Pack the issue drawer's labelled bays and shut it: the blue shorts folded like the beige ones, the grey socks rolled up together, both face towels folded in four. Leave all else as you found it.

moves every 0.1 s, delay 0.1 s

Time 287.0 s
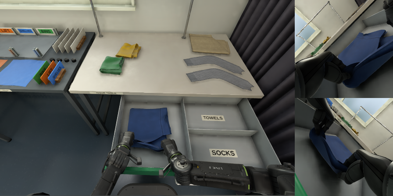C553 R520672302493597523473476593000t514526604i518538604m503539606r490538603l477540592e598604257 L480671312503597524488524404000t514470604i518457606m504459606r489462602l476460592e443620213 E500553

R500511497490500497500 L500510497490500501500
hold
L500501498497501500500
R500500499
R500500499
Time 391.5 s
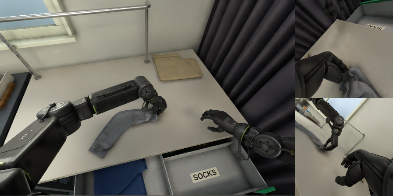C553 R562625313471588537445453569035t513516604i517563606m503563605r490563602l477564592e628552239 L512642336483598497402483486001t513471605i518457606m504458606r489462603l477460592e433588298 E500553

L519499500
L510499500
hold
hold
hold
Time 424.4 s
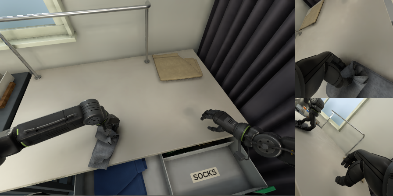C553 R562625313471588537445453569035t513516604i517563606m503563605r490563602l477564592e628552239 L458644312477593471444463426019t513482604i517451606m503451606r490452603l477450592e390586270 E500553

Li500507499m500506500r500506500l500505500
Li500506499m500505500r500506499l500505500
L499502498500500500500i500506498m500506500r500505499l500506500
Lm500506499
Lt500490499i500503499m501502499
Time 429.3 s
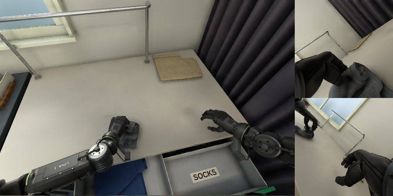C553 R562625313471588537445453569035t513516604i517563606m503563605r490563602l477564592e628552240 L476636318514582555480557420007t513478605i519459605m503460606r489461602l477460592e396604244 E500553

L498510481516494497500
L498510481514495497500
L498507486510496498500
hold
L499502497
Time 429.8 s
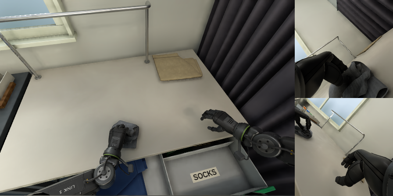C553 R562625313471588537445453569035t513516604i517563606m503563605r490563602l477564592e628552240 L475639312512568572489573433007t513478605i519459605m503460606r489461602l477460592e400608234 E500553

hold
hold
hold
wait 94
L500500499e495497514
Le491493528
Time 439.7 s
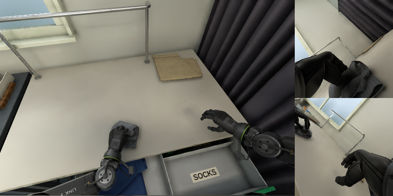C553 R562625313471588537445453569035t513516604i517563606m503563605r490563602l477564592e628552240 L475639312511567574490574434006t513478605i519459605m503460606r489461602l477460592e401608234 E500553

Le489489539
Le490486543
Le493485544
Le495485544
Le498485544
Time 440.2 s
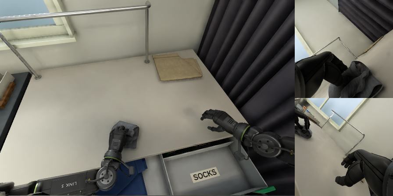C553 R562625313471588537445453569035t513516604i517563606m503563605r490563602l477564592e628552240 L475639311512566574490575434006t513478605i519459605m503460606r489461602l477460592e397604248 E500553

Le500486539
hold
hold
L499500499
hold
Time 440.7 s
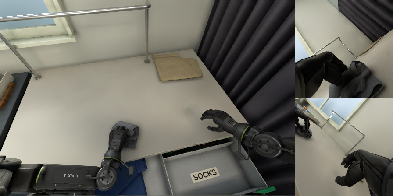C553 R562625313471588537445453569035t513516604i517563606m503563605r490563602l477564592e628552239 L475639311511567574490575434006t513478605i519459605m503460606r489461602l477460592e397599261 E500553

hold
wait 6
L499500498498500500500t501487497i498505498m501502498r500497501l499497501
L499499497496500501500t500498499i499490502m500487501r499485502l497486502
L499499496494500501500t500510499i499476501m500476499r498472501l498475501e496499494
L499499497493500501500t500515500i500475500m501472500r499475500l500475500e496499493
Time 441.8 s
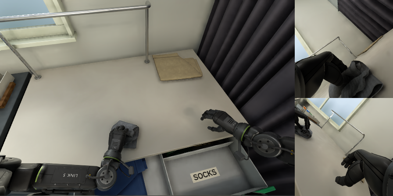C553 R562625313471588537445453569035t513516604i517563606m503563605r490563602l477564592e628552239 L475639311511568572490573433009t513477605i519455606m503455607r489457603l475455593e397599261 E500553

L499499498492500501500t500515500i498479497m501482498r501486499
L499498498492500501500t500507500i499490498r502492498l501491498
L499498499492500501500i499497499l502495498e497495506
L500498499491500501500l502497499
L500496500490500501500
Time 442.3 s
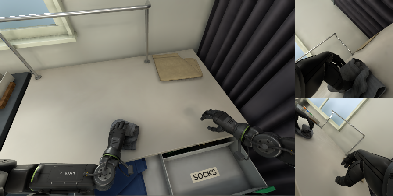C553 R562625313471588537445453569035t513516604i517563606m503563605r490563602l477564592e628552240 L475639310510576564489565425050t513492605i517429605m503429605r489430602l476429592e395598260 E500553

L500493501490500502500
L500490501489500502500
L500487502488500502500
L500485504487501502500
L501482507486501502500
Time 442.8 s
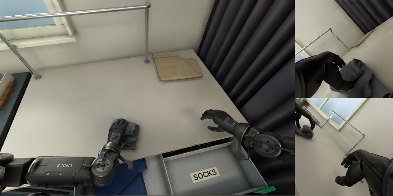C553 R562625313471588537445453569035t513516604i517563606m503563605r490563602l477564592e629552239 L475637310508585552487552416050t513492605i517429605m503429605r490429602l477427592e394595263 E500553

L502480511484502503500
L502479515482503503500
L503484518482503503500e502480527
L503490519481503503500
L504495519481502503500
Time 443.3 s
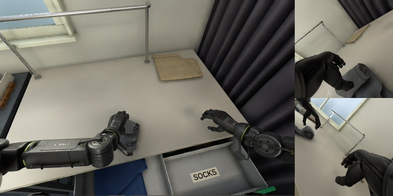C553 R562625313471588537445453569035t513516604i517563606m503563605r490563602l477564592e628552239 L476630315505595531483531406050t513492605i517429605m503429605r490429602l477427592e394590271 E500553

L504497519481502504500
L504499520480502504500
L504500519481501503500e512485527
L502500513486500502500e509487520
L501499507
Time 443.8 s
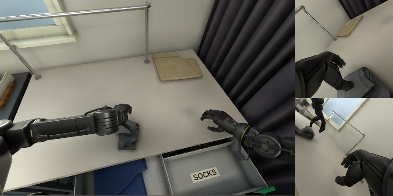C553 R562625313471588537445453569035t513516604i517563606m503563605r490563602l477564592e628552239 L477629323500600503480503402050t513492605i517429605m503429605r490429602l477427592e398584281 E500553

hold
hold
hold
hold
hold
L500499500 B499500500
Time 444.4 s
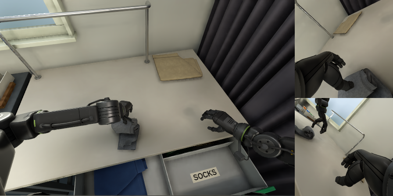C553 R562625313471588537445453569035t513516604i517563606m503563605r490563602l477564592e628552239 L478629324499600497480497402050t513492605i517429605m503429605r490429602l477427592e399582284 E500553

L500499502500501500500 B497500501
L501499504 B495499503
L501499506 B494499504
L502499508500501500500 B493499504
L502500511 B492498505
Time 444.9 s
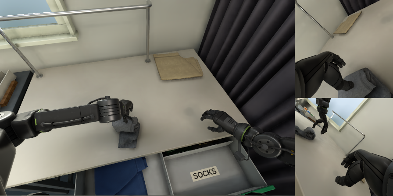C553 R562625313471588537445453569035t513516604i517563606m503563605r490563602l477564592e628552239 L478629326499600496479496402050t513492605i517429605m503429605r490429602l477427592e399582285 E500553

L503500512500502500500 B491498506
L504500513 B489498506
L504499514500502500500 B488498507
L504499516501502500500 B487498508
L505499518501502500500 B486498508
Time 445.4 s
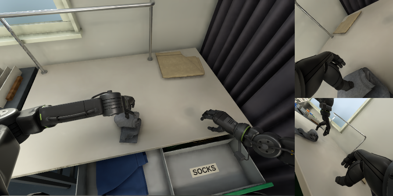C553 R562625313471588537445453569035t513516604i517563606m503563605r490563602l477564592e628552239 L480629332499600496477496403050t513492605i517429605m503429605r490429602l477427592e402581288 E500553

L505499519501502500500 B486497508
L505499519500502500500 B485497509
L506499520500502499500 B485497510
L506499521500502499500 B484497510
L507499522501503499500 B484497509
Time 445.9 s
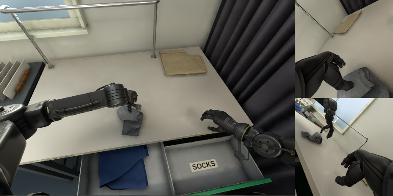C553 R562625313471588537445453569035t513516604i517563606m503563605r490563602l477564592e628552240 L482629340499600496474496404050t513492605i517429605m503429605r490429602l477427592e405581291 E500553

L507500521501503500500e512495511 B484498509
L507500521501503500500 B484498510
L506500521 B483497510
L507499521500502500500 B484497510
L508498520500502500500 B485497509
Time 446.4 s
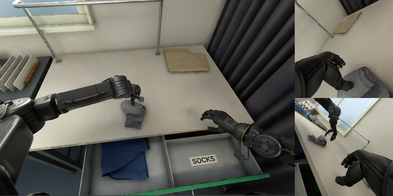C553 R562625313471588537445453569035t513516604i517563606m503563605r490563602l477564592e629552239 L486630349499600496470496405050t513492605i517429605m503429605r490429602l477427592e410579295 E500553

L507499520500503500500 B485497509
L507499520 B485497509
L506499517501502500500 B486498508
L506499516501502500500 B487498507
L506499515 B488498507
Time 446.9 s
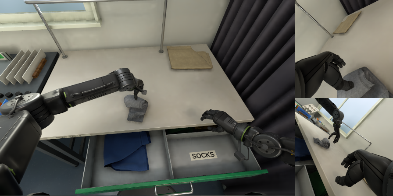C553 R562625313471588537445453569035t513516604i517563606m503563605r490563602l477564592e628552240 L489629358498600496467496406050t513492605i517429605m503429605r490429602l477427592e416578299 E500553

L505499514501502499500 B490498507
L505499513 B491498506
L504500511 B492499505
L503500509500501500500 B493499504
L503499507 B494499503
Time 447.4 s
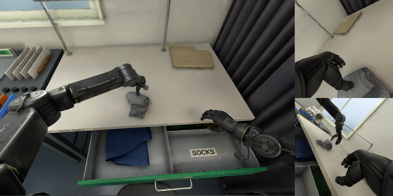C553 R562625313471588537445453569035t513516604i517563606m503563605r490563602l477564592e628552239 L491629364499600497465497406050t513492605i517429605m503429605r490429602l477427592e420578300 E500553

L502499505 B495499502
L501499503 B497500502
hold
L499500501
hold
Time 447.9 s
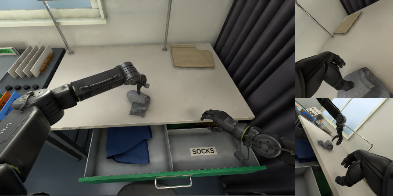C553 R562625313471588537445453569035t513516604i517563606m503563605r490563602l477564592e628552239 L492629366499600496464496407050t513492605i517429605m503429605r490429602l477427592e423578301 E500553

hold
hold
hold
hold
L499506500494504503500
L499512500488507505500
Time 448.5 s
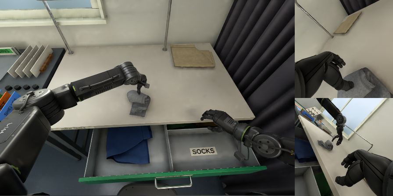C553 R562625313471588537445453569035t513516604i517563606m503563605r490563602l477564592e628552239 L492629366499600496464496407050t513492605i517429605m503429605r490429602l477427592e423578301 E500553

L499515501485509506500
L499515501486509506500
L499515500489507505500
L499515499493504503500
L499514499497502502500
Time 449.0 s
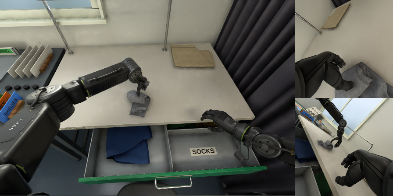C553 R562625313471588537445453569035t513516604i517563606m503563605r490563602l477564592e628552239 L492636366489597479455476414050t513492605i517429605m503429605r490429602l477427592e430576304 E500553

L499514499499501501500
L499513499
L499513499
L499512499
L499511499
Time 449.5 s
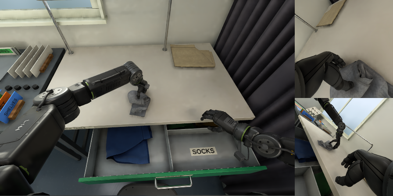C553 R562625313471588537445453569035t513516604i517563606m503563605r490563602l477564592e628552239 L491642366487596477454474415051t513492605i517429605m503429605r490429602l477427592e434578304 E500553

Lt499499500
hold
L499502499
Lt500497500
hold
Lt500496500
L499501498500500500500t500494500i501505500m500505500r500505500l500504500
L498501498498500501500
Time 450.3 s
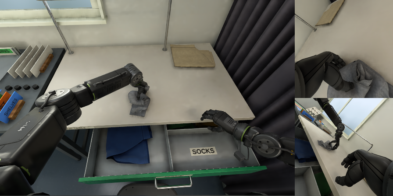C553 R562625313471588537445453569035t513516604i517563606m503563605r490563602l477564592e628552239 L492644366487596477455474415052t513494604i517429605m503429605r490429602l477427592e435580304 E500553

L498501497497500501500i500505500m500505500r500505500l500504500
L498501497496500502500t500494500i500505500m500505500r500505500l500504500
L497501496495500502500i500505500m500505500r500505500l500504500
L497501496494500503500t500495500i500504500m500505500r500505500l500504500
L498500496495500503500t500495500i500504500m500505500r500505500l500504500
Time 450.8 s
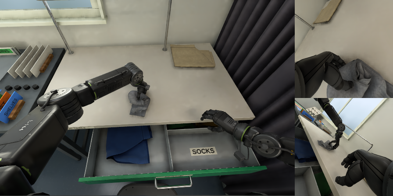C553 R562625313471588537445453569035t513516604i517563606m503563605r490563602l477564592e628552239 L491644365485595472455469416041t513491604i518437605m504437605r490437602l477434592e437579304 E500553

L498500497496500502500t500495500i500504500m500505500r500505500l500504500
L497501496t500495500i500504500m500505500r500505500l500504500
L497501496t500495500i500504500m500505500r500505500l500504500
L497502495t500495500i500504500m500505500r500505500l500505500
L497502496t500494500i500504500m500505500r500505500l500505500
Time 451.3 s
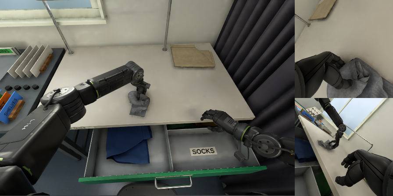C553 R562625313471588537445453569035t513516604i517563606m503563605r490563602l477564592e628552239 L490644363483593467456463418031t513487604i518443605m504444605r490444602l477440592e438579304 E500553

L497502496t500494500i500505500m500505500r500505500l500505500
L497502496t500494500i500505500m500505500r500505500l500505500
L497503496t500493500i500505500m500505500r500505500l500505500
Lt500498500i500506500m500506500r500505500l500506500
Li500506500m500506500r500505500l500506500
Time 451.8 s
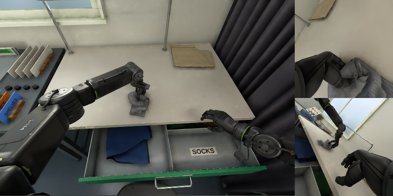C553 R562625313471588537445453569035t513516604i517563606m503563605r490563602l477564592e628552239 L490644363483593467456463418022t513484605i518449606m504450606r489452602l477448592e437579304 E500553

Li500507499m500507499r500506500l500506500
L498502498i500507499m500507499r500506500l500506500
Li500507499m500507499r500506500l500506500
hold
Li500506498m500504499
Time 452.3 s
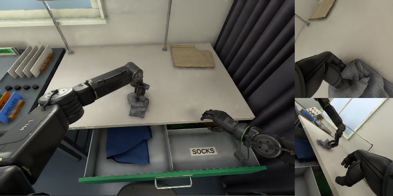C553 R562625313471588537445453569035t513516604i517563606m503563605r490563602l477564592e628552239 L490644362483593467456463418019t513489605i518456606m503458606r489460603l477458592e437579304 E500553

Lt500486499i499503499
Lt500480497i499505498m501504498
Lt500476496i499507497m501505497
hold
hold
Lm500505498
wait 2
L499501498501500500500
L499496498504499498500t500478495
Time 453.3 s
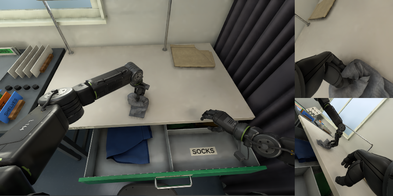C553 R562625313471588537445453569035t513516604i517563606m503563605r490563602l477564592e628552239 L490644362483593467456462418013t513486605i518460605m503461606r489461603l477460592e437579304 E500553

L499490497509499496500
L499486495513498494500
L499484494515498492500t501480496i498507497e467500492
L499484491517496491500e465501489
L498484489519495490500
